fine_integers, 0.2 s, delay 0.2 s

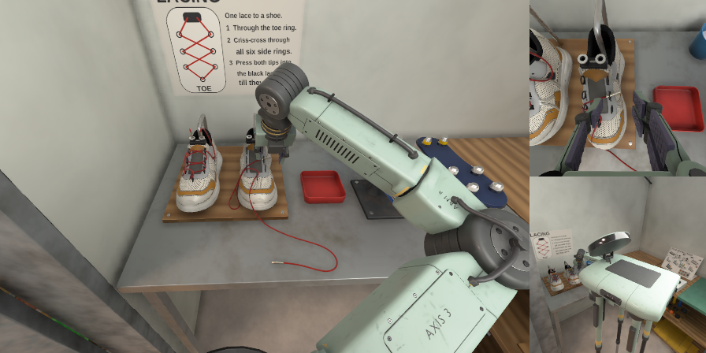R 719 -188 148, 48 -8 -87, -24 -97 -4, 48. Base. Head -17 41. Camera 237 -25 517, 72 -22 -66, -29 -96 0
71883,-18835,14786,29932,-3737,7800,4758,0,0,0,-2987,7216

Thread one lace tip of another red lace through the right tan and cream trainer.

71875,-19135,14618,29963,-9180,8455,2158,-6,0,0,-2981,7214
